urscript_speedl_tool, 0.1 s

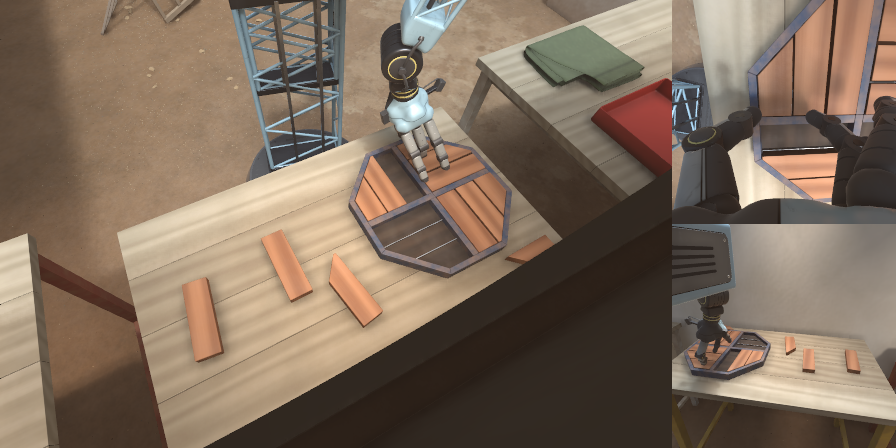R 204 703 638, 26 96 5, 41 -6 -91, 61, tips 0 -43 175, 30 117 163, 0 41 178, -30 119 162. Base. Camera 1586, 1 88 48, 100 -1 0

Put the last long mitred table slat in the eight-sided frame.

speedl(in_tool([-0.127, 0.156, -0.038, -0.16, 0.18, 0.64]), a=5)
rq_move(147)
set_thumb([0.000, 0.000, 0.000])
set_index([0.000, 0.012, -0.010])
set_middle([0.000, 0.000, 0.000])
set_ring([0.000, 0.000, 0.000])
set_base([0.000, 0.000, 0.00])
